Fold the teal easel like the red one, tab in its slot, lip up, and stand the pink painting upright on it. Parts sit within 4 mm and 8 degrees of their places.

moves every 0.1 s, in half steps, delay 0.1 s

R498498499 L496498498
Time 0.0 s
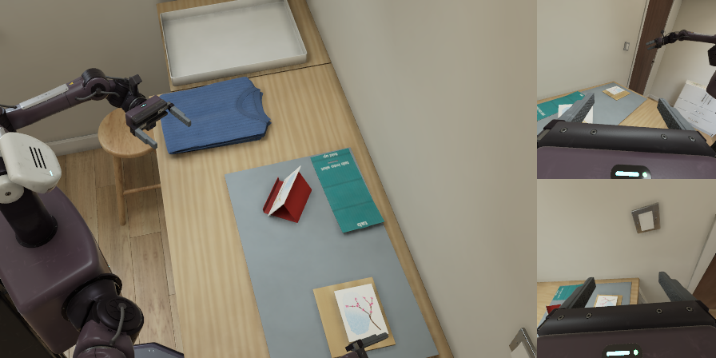C553 R548778351574550546538526411110e422741300 L424805522573507432433488427110e308790521

B503501499
B512503498
B524506496
B534508494
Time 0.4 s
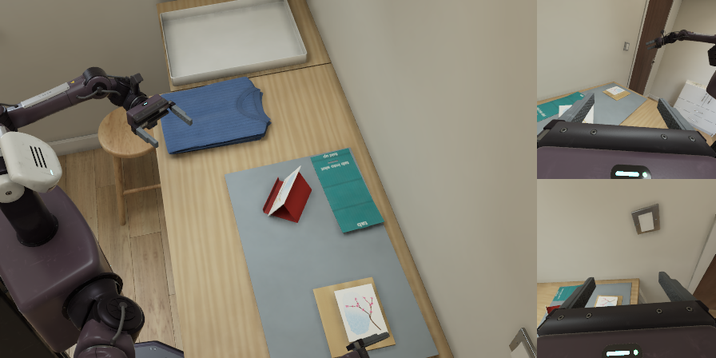C553 R550777353574549546537526411110e426741304 L427804525572507431432489427110e312790525

B542510493
R503502508 L504504506 B547512493
B549512492
B546511492
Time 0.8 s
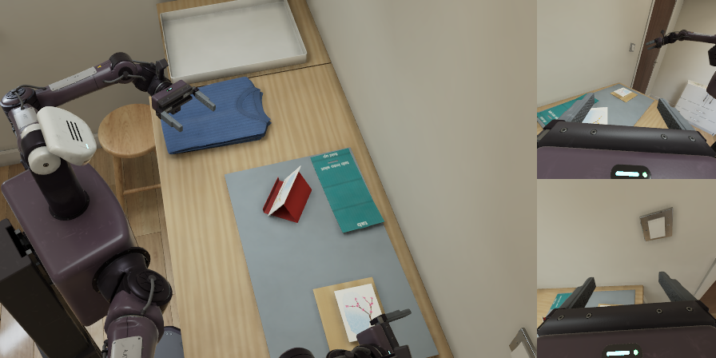C553 R564778367575550544535526410110e437741319 L445805541571507430431488429110e328790542

B541510493
B534508494
B524505496
B512503498
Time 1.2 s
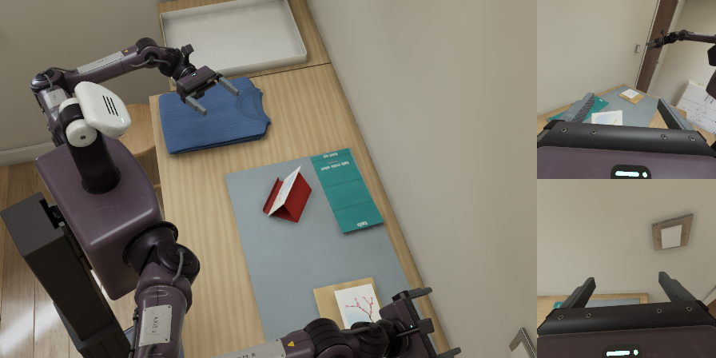C553 R573778375576550542534526409110e443741328 L457805551569507428429488430110e339790553

hold
hold
hold
hold
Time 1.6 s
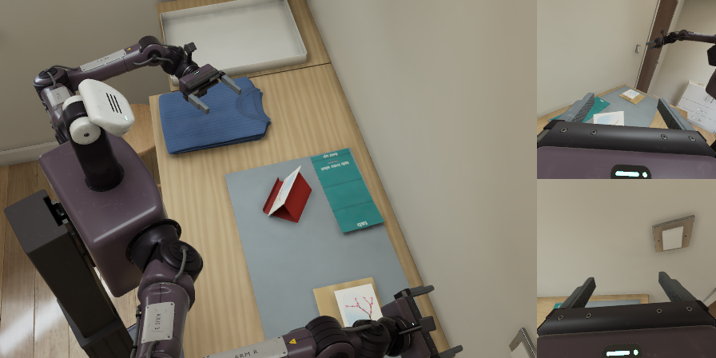C553 R572777374576549542534526410110e444741330 L457805551569507428429489430110e341790555

hold
hold
hold
hold
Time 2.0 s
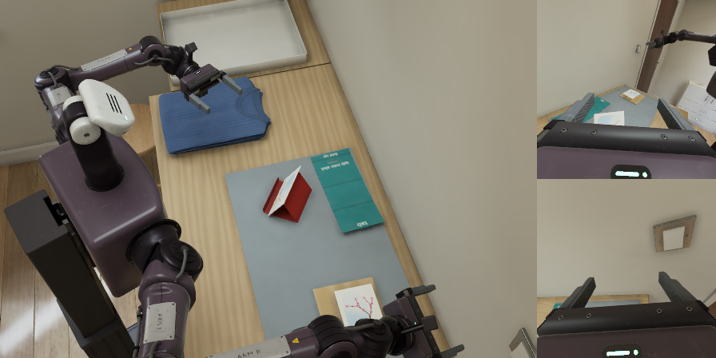C553 R574778375576550542534526409110e445741330 L458805552569507428429488430110e342790556

hold
hold
R500500500498500499460 L500502500501496503460
R501504503496500500460 L506506502504490506460
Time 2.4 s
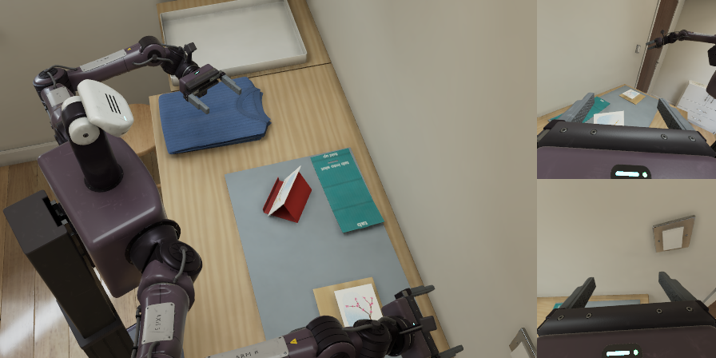C553 R573778375576550542534526409110e445741330 L458805552570508429430488430110e341790556

R500512511493500501460 L515518506507482509460
R500524520491500500500 L525532509507476514500
R502536529489500500500 L538548512506474516460
R506544537488502502465 L551560513506474516460
